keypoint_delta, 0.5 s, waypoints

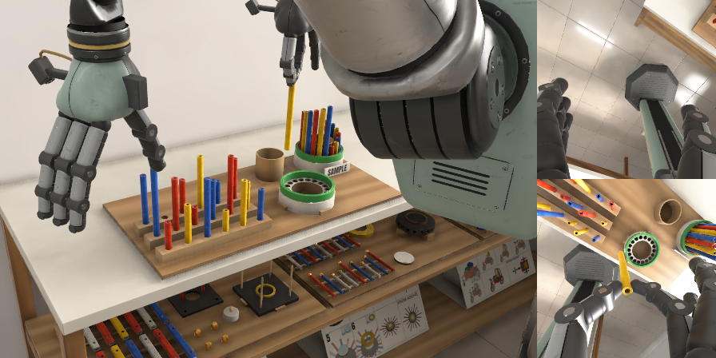R 61 320 1045, 2 100 7, 31 -7 95, 6, tips 0 -13 144, 23 78 145, 0 11 146, -23 78 145. L -160 309 571, 0 100 0, 51 0 86, 126, tips 0 76 145, 23 -74 147, 0 -74 147, -23 -74 147. Base. Camera 633, 2 46 89, 100 -5 0

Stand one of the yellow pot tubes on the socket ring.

R547576514503500508498500496t500509496i500500500m500486494r500500500 L500500500499501500499500500 B500500501
